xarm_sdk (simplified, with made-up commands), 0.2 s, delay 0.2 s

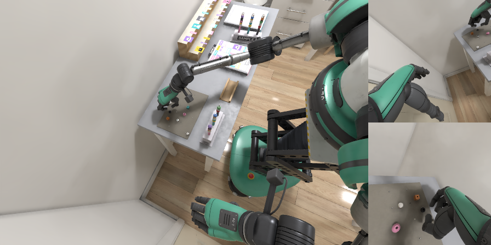R 628 -25 827, 0 1 -100, 86 50 1, 9, tips 17 29 106, 18 64 108, 6 43 74, -10 40 66, -21 39 60. L 356 347 1017, 0 0 -100, -100 0 0, 96, tips 15 12 123, 21 -106 124, 4 -106 125, -13 -107 122, -28 -104 102. Base. Camera 405 320 1537, 17 -36 -92, -97 -22 -10
right.set_servo_cartesian([627.9, -24.8, 826.6, 179.5, -0.4, 120.2])
right.set_gripper_position(84)
right.move_thumb(17.1, 29.3, 106.0)
right.move_index(17.8, 64.3, 107.5)
right.move_middle(6.3, 43.4, 74.3)
right.move_ring(-10.0, 40.0, 66.1)
right.move_little(-21.3, 39.1, 59.6)
left.set_servo_cartesian([355.7, 347.1, 1016.6, 180.0, 0.0, -90.0])
left.set_gripper_position(850)
left.move_thumb(15.0, 12.0, 123.1)
left.move_index(21.1, -105.7, 124.2)
left.move_middle(4.0, -106.2, 125.3)
left.move_ring(-12.6, -106.9, 121.5)
left.move_little(-28.2, -104.4, 102.2)
base.move(0.0, 0.0, 0.0)

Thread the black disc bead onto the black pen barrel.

right.set_servo_cartesian([626.9, -19.4, 819.5, 179.4, -0.3, 120.1])
right.set_gripper_position(83)
right.move_thumb(17.0, 29.8, 105.8)
right.move_index(17.4, 64.6, 107.9)
right.move_middle(6.3, 43.5, 74.5)
right.move_ring(-9.9, 40.0, 66.3)
right.move_little(-21.0, 39.3, 59.5)
left.set_servo_cartesian([355.5, 347.0, 1016.7, 180.0, 0.0, -90.0])
base.move(0.1, 0.0, 0.0)
